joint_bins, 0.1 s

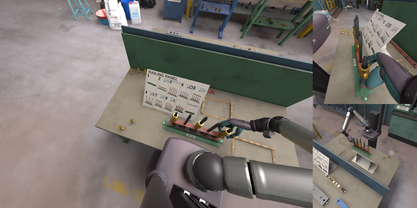R joints 75 55 45 106 -4 66 -84, 312 -116 164, -49 21 -84, 41 91 -1, 36, tips 15 19 124, 23 70 125, 6 71 125, -10 43 56, -22 42 51. Torso joints 728. Base. Head 25 62. Camera 0 179 834, 43 20 -88, 42 -91 0

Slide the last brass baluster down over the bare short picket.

128 128 128 128 128 128 128 124 128 129 128 128 128 128 128 127 128 128 127 131 128 127 128 128 128 128 128 128 128
